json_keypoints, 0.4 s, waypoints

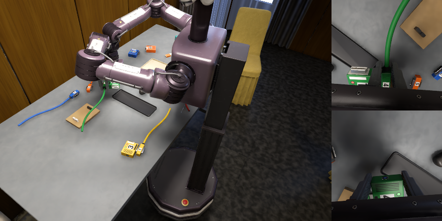R 492 -26 98, -5 11 -99, -90 -44 0, 59. L 499 67 111, 1 -4 -100, 92 40 -1, 18. Base. Camera -98 860 930, 21 -67 -71, -94 -35 6
{"right": {"points": [498.4, -39.1, 216.7, 527.5, -8.6, 97.6, 456.2, -43.1, 97.7]}, "left": {"points": [498.5, 72.2, 230.9, 516.9, 74.6, 110.8, 481.9, 59.4, 111.2]}, "base": [0.0, 0.0, 0.000]}

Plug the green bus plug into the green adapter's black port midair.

{"right": {"points": [496.7, -39.3, 215.8, 522.1, -11.3, 96.8, 459.2, -40.7, 96.7]}, "left": {"points": [498.1, 72.5, 231.0, 509.0, 72.2, 111.0, 490.7, 63.6, 111.1]}, "base": [0.1, 0.1, 0.000]}
